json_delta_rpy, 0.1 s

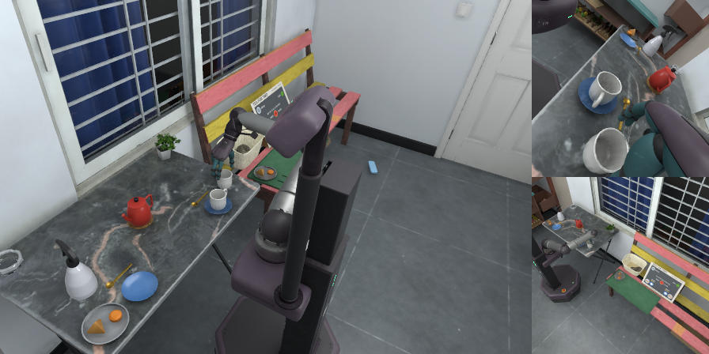R 432 -257 825, 0 0 -100, 10 100 0, 86, tips 15 -3 125, 23 97 125, 6 98 125, -10 40 66, -21 39 60. Base. Camera -242 782 1771, 33 -71 -62, -88 -46 7

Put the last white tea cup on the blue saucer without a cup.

{"arm": {"position": {"x": 0.2, "y": -0.2, "z": -6.3}, "grip": 0.87}}
